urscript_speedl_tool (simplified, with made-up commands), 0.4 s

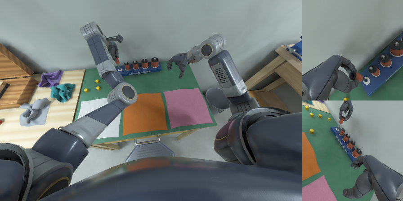R 140 432 431, 0 100 0, -61 0 79, 70, tips 15 4 125, 24 89 125, 6 89 125, -10 40 66, -22 39 59. L -233 440 567, 0 100 0, 1 0 -100, 17, tips 15 -29 124, 23 -62 125, 6 -60 125, -10 -43 56, -22 -42 51. Base. Head -8 61. Camera 1394, 0 87 49, 100 0 0

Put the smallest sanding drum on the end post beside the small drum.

right: speedl(in_tool([0.000, 0.000, 0.000, 0.00, 0.00, 0.00]), a=5)
right: rq_move(69)
right: set_thumb([0.000, 0.000, 0.000])
right: set_index([0.000, 0.000, 0.000])
right: set_middle([0.000, 0.000, 0.000])
right: set_ring([0.000, 0.000, 0.000])
right: set_little([0.000, 0.000, 0.000])
left: speedl(in_tool([0.003, -0.002, 0.049, 0.00, 0.00, 0.00]), a=5)
left: rq_move(248)
left: set_thumb([0.000, 0.000, 0.000])
left: set_index([0.000, 0.000, 0.000])
left: set_middle([0.000, 0.000, 0.000])
left: set_ring([0.000, 0.000, 0.000])
left: set_little([0.000, 0.000, 0.000])
set_base([0.000, 0.000, 0.000])
set_head([0.00, 0.00])
